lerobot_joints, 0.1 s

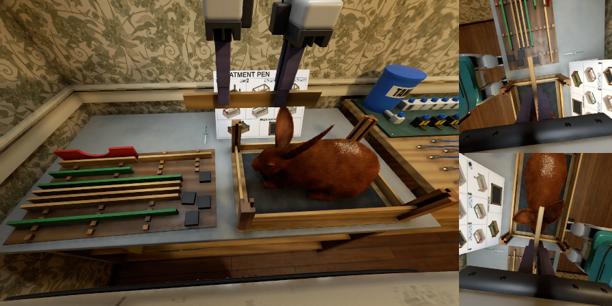R joints 125 28 -101 86 120 -98 -33, 459 -133 1152, 0 0 -100, -100 0 0, 9. L joints 120 5 -92 68 117 -102 -25, 459 -8 1162, 0 1 -100, 100 0 0, 9. Torso joints 376. Base. Head -3 50. Camera 147 -4 1340, 64 -3 -76, -5 -100 0
{"right_j1.pos": 124.8, "right_j2.pos": 28.4, "right_j3.pos": -101.1, "right_j4.pos": 86.0, "right_j5.pos": 120.0, "right_j6.pos": -98.3, "right_j7.pos": -33.2, "right_grip.pos": 7, "left_j1.pos": 119.7, "left_j2.pos": 4.8, "left_j3.pos": -92.3, "left_j4.pos": 67.7, "left_j5.pos": 117.4, "left_j6.pos": -101.8, "left_j7.pos": -24.9, "left_grip.pos": 7, "t1.pos": 375.7, "forward.pos": 0.0, "left.pos": 0.0, "turn_left.pos": 0.0, "pan.pos": -3.0, "tilt.pos": 49.9}

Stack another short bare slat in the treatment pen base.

{"right_j1.pos": 124.8, "right_j2.pos": 28.4, "right_j3.pos": -101.1, "right_j4.pos": 86.0, "right_j5.pos": 120.0, "right_j6.pos": -98.3, "right_j7.pos": -33.2, "right_grip.pos": 0, "left_j1.pos": 119.7, "left_j2.pos": 4.8, "left_j3.pos": -92.2, "left_j4.pos": 67.7, "left_j5.pos": 117.4, "left_j6.pos": -101.8, "left_j7.pos": -24.8, "left_grip.pos": 19, "t1.pos": 375.7, "forward.pos": -0.2, "left.pos": 0.0, "turn_left.pos": 0.0, "pan.pos": -3.0, "tilt.pos": 49.8}
